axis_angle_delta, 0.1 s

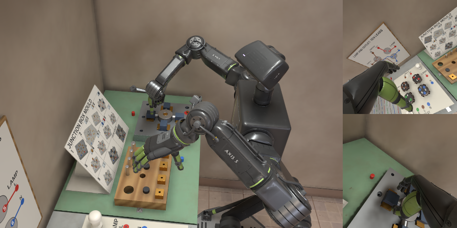R 471 -314 102, 4 2 -100, -1 -100 -2, 46, tips 15 16 124, 24 77 125, 7 77 125, -10 40 63, -22 40 57. L 352 390 471, 0 0 -100, -100 0 0, 96, tips 15 12 123, 21 -106 124, 4 -106 125, -13 -107 122, -28 -104 102. Base. Camera 278 1019 1173, 6 -77 -63, -99 -10 3

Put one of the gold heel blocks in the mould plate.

right position: 0.0 0.0 0.0; rotation: -0.75 0.65 0.13 0.1; gripper: 4.6; thumb: 0.0 0.0 0.0; index: 0.0 0.0 0.0; middle: 0.0 0.0 0.0; ring: 0.0 0.0 0.2; little: 0.0 -0.1 0.2
left position: 0.0 0.0 0.0
base: 0.0 0.0 0.0
